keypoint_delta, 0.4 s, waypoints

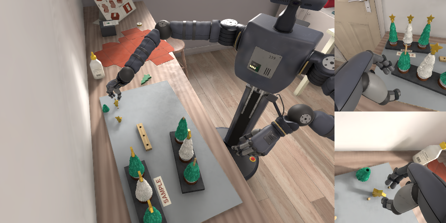R -284 802 805, 0 100 0, -86 0 51, 27, tips 15 25 124, 24 68 125, 6 67 125, -10 40 66, -21 39 59. L 280 643 400, -44 85 31, 61 3 79, 43, tips 15 -18 124, 24 -75 125, 6 -76 125, -9 -40 66, -22 -39 59. Base. Camera 883, 1 75 66, 100 -1 0

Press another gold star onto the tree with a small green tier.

R497529494490499505510499494t500505500i500492501m500492500r500500499l500500500 L500500499502501504497501497t500500500i500500500m500500500r500500500l500500499 B500500500
